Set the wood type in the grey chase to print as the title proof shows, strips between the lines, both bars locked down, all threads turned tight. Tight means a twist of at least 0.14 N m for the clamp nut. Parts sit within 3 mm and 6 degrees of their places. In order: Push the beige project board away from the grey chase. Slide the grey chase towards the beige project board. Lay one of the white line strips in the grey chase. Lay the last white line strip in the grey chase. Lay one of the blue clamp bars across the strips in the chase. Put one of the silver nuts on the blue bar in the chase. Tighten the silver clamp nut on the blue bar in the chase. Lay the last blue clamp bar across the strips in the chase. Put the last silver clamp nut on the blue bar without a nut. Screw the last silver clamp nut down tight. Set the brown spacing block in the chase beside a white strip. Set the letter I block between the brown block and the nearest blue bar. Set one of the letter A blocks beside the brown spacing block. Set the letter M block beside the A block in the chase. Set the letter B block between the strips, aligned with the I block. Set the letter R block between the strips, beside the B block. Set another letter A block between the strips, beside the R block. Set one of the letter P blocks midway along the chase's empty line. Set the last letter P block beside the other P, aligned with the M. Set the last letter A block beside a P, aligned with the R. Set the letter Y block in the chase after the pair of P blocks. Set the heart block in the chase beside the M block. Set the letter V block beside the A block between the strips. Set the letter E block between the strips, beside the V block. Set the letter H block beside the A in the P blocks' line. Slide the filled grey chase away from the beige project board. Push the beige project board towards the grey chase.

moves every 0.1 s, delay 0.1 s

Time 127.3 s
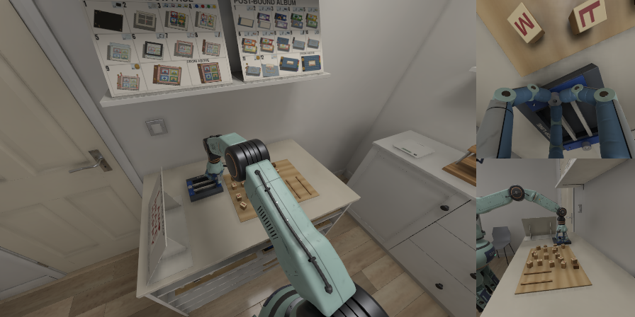C541 R474671406500600500436500423015t500484632i513507632m487509632e511573336

R500500501499554500500m508491493
R500500501499555500500
R500499502500555500500
R500499502500555500500
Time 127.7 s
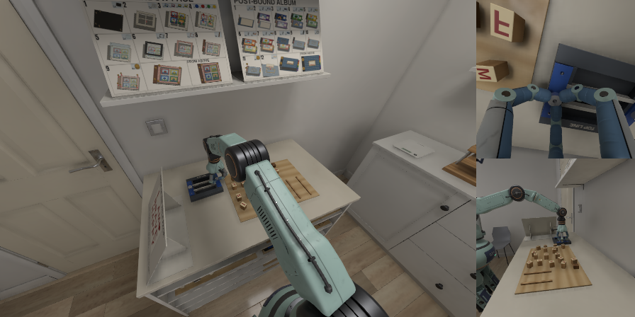C541 R474671406500600500400500496014t500484632i513507632m487508632e511573336

R501499502500555500500
R501499502500555500500
R501499501500554500500
R501499501500554501500m507491494
